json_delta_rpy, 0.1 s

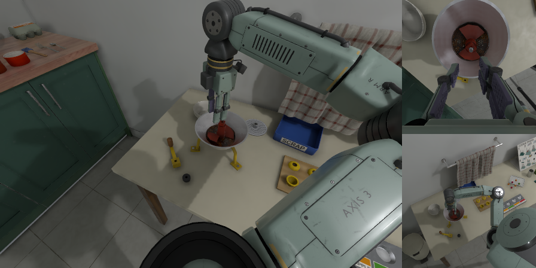R 650 -32 211, 0 1 -100, -86 -51 0, 38. Base. Camera 235 2 555, 68 2 -73, 3 -100 0

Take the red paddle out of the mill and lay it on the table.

{"arm": {"position": {"x": 3.8, "y": -7.3, "z": -5.8}, "rotation": {"roll": 0.2, "pitch": -0.2, "yaw": -2.8}}}
